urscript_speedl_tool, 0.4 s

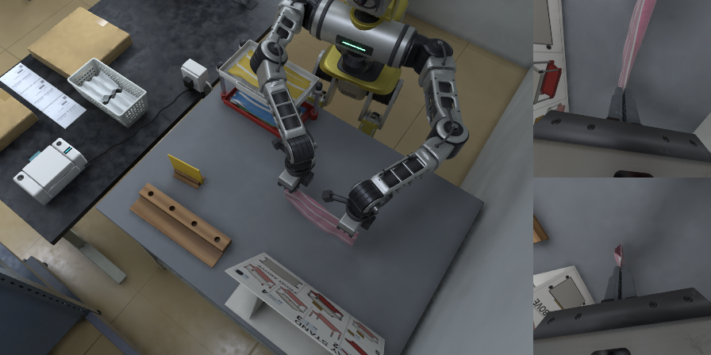R 75 1080 515, -1 100 0, 61 1 79, 2. L 226 1081 393, 1 100 1, 61 -1 79, 3. Base. Camera 1236, -1 89 45, 100 1 0

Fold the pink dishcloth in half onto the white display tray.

speedl(in_tool([0.044, 0.033, -0.106, -0.01, 0.00, -0.09]), a=5) # right
rq_move(255) # right
speedl(in_tool([0.046, 0.052, -0.106, 0.01, 0.01, -0.09]), a=5) # left
rq_move(243) # left
set_base([0.000, 0.000, 0.000])
